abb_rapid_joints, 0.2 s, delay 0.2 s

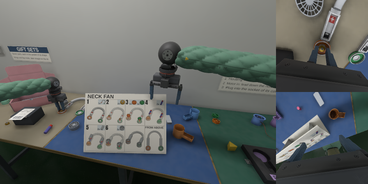R joints 102 20 -84 108 -77 96 -91, 632 111 266, 0 0 -100, 0 -100 0, 110. L joints 13 94 -24 87 94 -79 16, 592 861 32, 0 0 -100, 35 -94 0, 25. Torso joints 564. Base. Camera 145 43 550, 82 34 -46, 38 -92 0
T_ROB_R: MoveAbsJ [101.6,19.8,-84.1,107.8,-76.9,95.8,-90.8], vmax, fine, tool0;
T_ROB_R: g_MoveTo 110.0;
T_ROB_L: MoveAbsJ [12.6,94.0,-23.7,87.4,94.4,-78.9,16.1], vmax, fine, tool0;
T_ROB_L: g_MoveTo 25.1;
Set_torso [564.0];
Set_base [0.0,0.0,0.0];

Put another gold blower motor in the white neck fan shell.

T_ROB_R: MoveAbsJ [101.6,19.8,-84.0,107.8,-76.9,95.8,-90.7], vmax, fine, tool0;
T_ROB_L: MoveAbsJ [15.6,102.4,-29.3,88.1,102.6,-77.1,8.7], vmax, fine, tool0;
T_ROB_L: g_MoveTo 40.1;
